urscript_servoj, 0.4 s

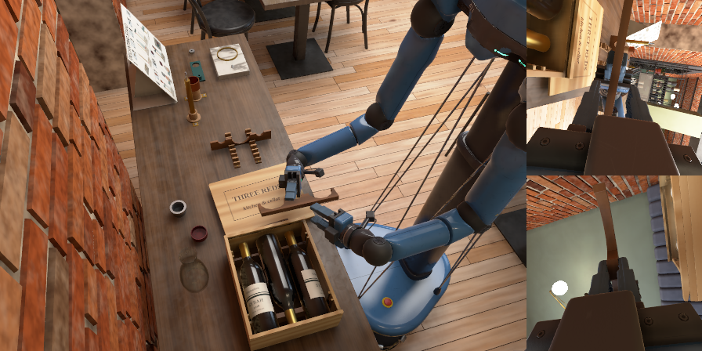R joints 1 5 64 114 -74 -21, 525 -27 191, 41 87 27, 1 29 -96, 13. L joints 6 -8 108 68 -76 7, 472 58 219, 41 -86 -31, 0 -34 94, 36. Torso joints 791. Base. Camera 801 655 1264, -16 -59 -79, -96 27 0
servoj([0.0156, 0.0882, 1.1239, 1.9926, -1.2921, -0.3602]) # right
rq_move(219) # right
servoj([0.1118, -0.1469, 1.8921, 1.1876, -1.3190, 0.1284]) # left
rq_move(157) # left
set_torso([0.791])
set_base([0.000, 0.000, 0.0000])

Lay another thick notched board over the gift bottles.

servoj([-0.0211, 0.0848, 1.1138, 2.0499, -1.2765, -0.3801]) # right
rq_move(255) # right
servoj([0.1126, -0.1469, 1.8919, 1.1883, -1.3196, 0.1277]) # left
set_base([0.000, 0.000, 0.0001])
